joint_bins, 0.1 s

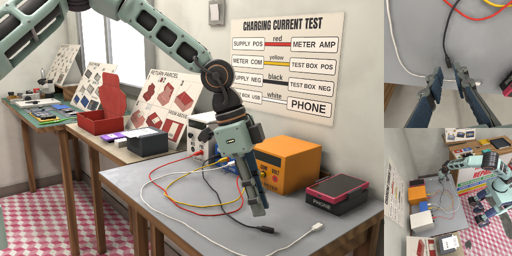R joints -14 46 -47 100 35 34 14, 552 -260 815, 16 -30 -94, 87 49 -1, 23. Torso joints 257. Base. Camera 47 -700 1152, 58 77 -25, 80 -60 -1

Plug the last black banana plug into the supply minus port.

131 131 131 126 130 127 127 43 128 128 128 128
